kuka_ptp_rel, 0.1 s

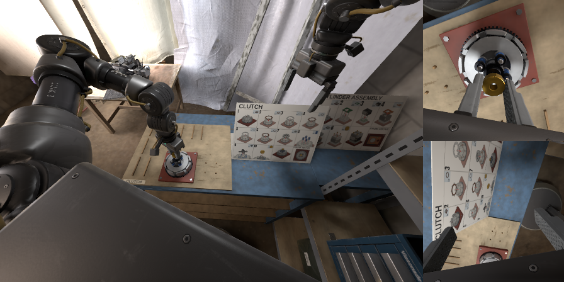R joints 134 -5 -139 73 -50 56 -145, 591 -66 402, 0 0 -100, -71 -70 0, 110. L joints 101 51 -121 135 -69 -10 159, 368 322 134, 0 0 -100, 20 98 0, 29. Torso joints 783. Base. Head 24 52. Camera 119 31 672, 56 25 -79, 41 -91 0

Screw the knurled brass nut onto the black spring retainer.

L: PTP_REL {A1 -0.41, A2 -0.06, A3 -0.04, A4 -0.25, A5 0.16, A6 -0.34, A7 -0.20}
L: GRIP(0.4)
